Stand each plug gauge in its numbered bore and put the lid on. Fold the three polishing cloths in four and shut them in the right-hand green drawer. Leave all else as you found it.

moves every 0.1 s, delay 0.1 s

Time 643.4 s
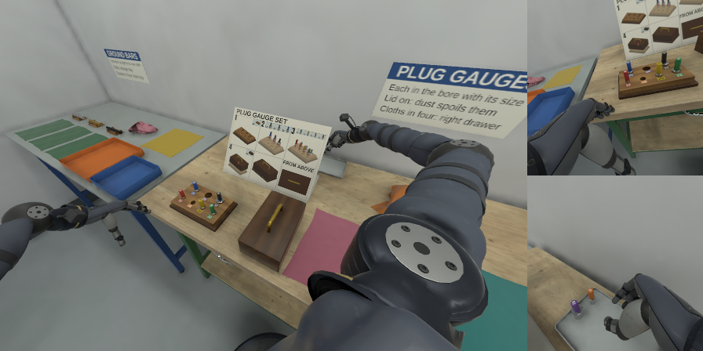C541 R574615432447584512522500598014t515526624i515567625m506543574r490540566l479539559e601556325 L394627332533594497482503402096t515512623i521394624m504394625r487393622l472396602e384580232 E459541

R478501519500499500500
R479502518500499500500
R481501516501498500500
R488501510
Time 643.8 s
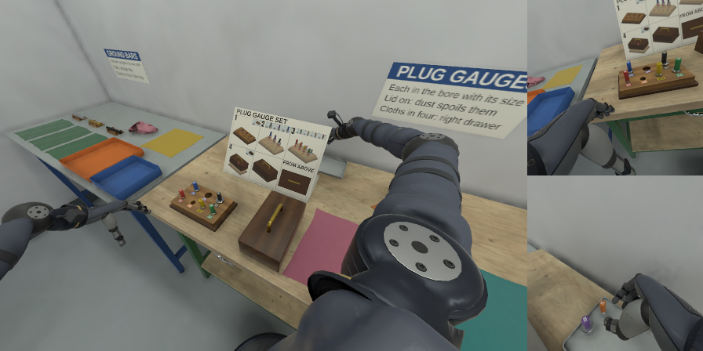C541 R564615440447584510519500598014t515526624i515567625m506543574r490540566l479539559e592557334 L394627332533594497482503402096t515512623i521394624m504394625r487393622l472396602e384580232 E459541

R496500503
hold
hold
hold
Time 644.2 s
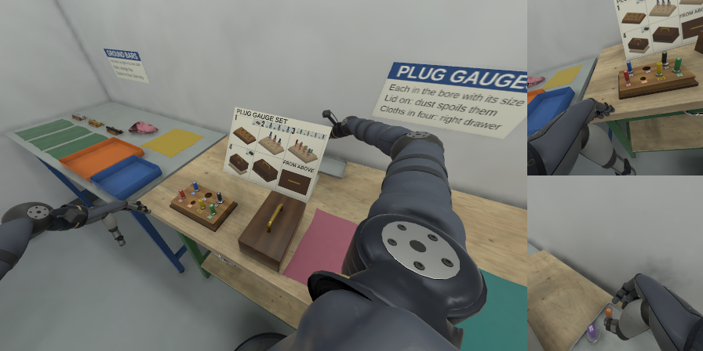C541 R561616443447584510518500598014t515526624i515567625m506543574r490540566l479539559e589558336 L394627332533594497482503402096t515512623i521394624m504394625r487393622l472396602e384580232 E459541

hold
R500500501
hold
hold
